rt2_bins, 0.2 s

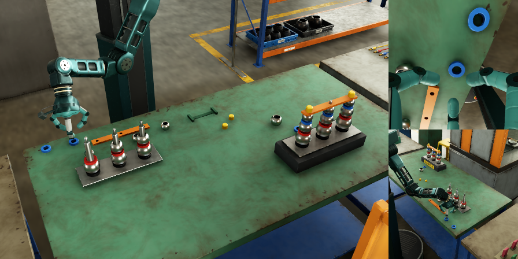R 82 -499 879, 0 0 -100, -77 63 0, 45, tips 0 -31 137, 26 15 136, -27 15 136. Base. Camera 1148 -1167 1806, -47 63 -62, 80 60 0

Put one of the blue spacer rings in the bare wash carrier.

0 123 129 125 128 128 127 177 128 128 128 128 128 128 128 128 128 128 128 128
